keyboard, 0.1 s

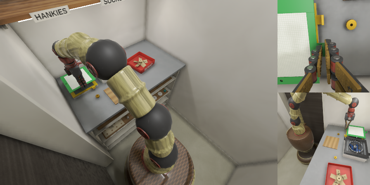R -385 610 520, 0 100 0, 66 0 -75, 5. Base. Camera 1512, 0 80 60, 100 0 0

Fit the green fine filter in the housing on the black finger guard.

> d9 r18 w6 l1 x5
